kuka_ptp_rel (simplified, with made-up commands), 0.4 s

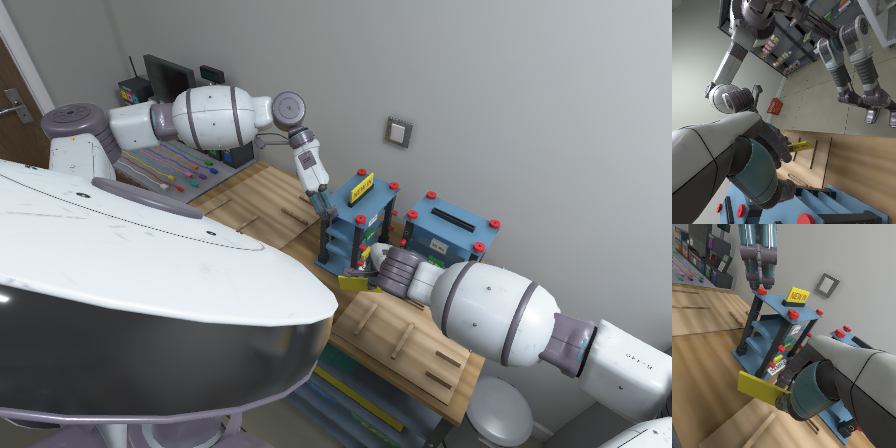R joints 110 27 -106 122 42 -55 79, 564 147 168, 2 15 -99, 80 59 10, 0, tips 22 49 153, 33 69 155, 9 69 154. L joints 116 79 -94 111 132 -71 -98, 568 333 296, 32 -20 -92, 45 89 -4, 28, tips 21 -34 153, 33 -82 155, 9 -82 154. Torso joints 513. Base. Camera 68 -180 890, 54 51 -67, 72 -69 5

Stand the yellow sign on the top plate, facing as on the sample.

R: PTP_REL {A1 -0.38, A2 -0.02, A3 -0.17, A4 -0.17, A5 -0.19, A6 0.20, A7 0.03}
R: GRIP(0.4)
L: PTP_REL {A1 -2.75, A2 -1.53, A3 -1.33, A4 6.31, A5 -1.05, A6 0.79, A7 -11.34}
SET_torso({t1 1.8})
